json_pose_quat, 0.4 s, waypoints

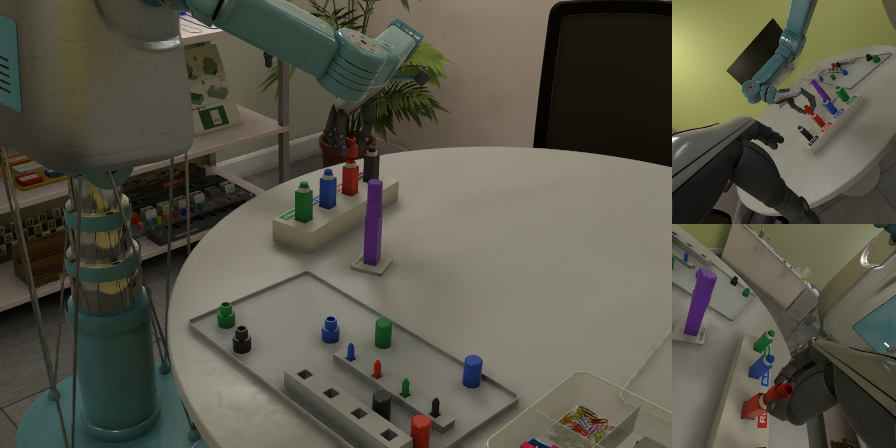R 389 -301 145, -2 0 -100, -95 31 2, 20, tips 15 29 124, 22 64 126, 4 64 125. L 479 -11 234, 1 -26 -97, -4 97 -26, 96, tips 15 12 123, 21 -106 124, 4 -106 125. Base. Camera -721 -1360 747, 64 63 -45, 71 -70 2
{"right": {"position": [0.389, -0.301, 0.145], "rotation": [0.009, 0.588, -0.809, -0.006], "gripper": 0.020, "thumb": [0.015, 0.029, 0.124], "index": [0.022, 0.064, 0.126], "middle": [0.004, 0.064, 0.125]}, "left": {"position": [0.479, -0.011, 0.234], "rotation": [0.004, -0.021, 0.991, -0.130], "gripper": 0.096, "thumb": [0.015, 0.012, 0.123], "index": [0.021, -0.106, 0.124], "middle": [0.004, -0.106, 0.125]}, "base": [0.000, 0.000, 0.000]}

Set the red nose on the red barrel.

{"right": {"position": [0.388, -0.302, 0.139], "rotation": [0.011, 0.588, -0.809, 0.001], "gripper": 0.006, "thumb": [0.016, 0.042, 0.121], "index": [0.021, 0.055, 0.123], "middle": [0.004, 0.060, 0.123]}}
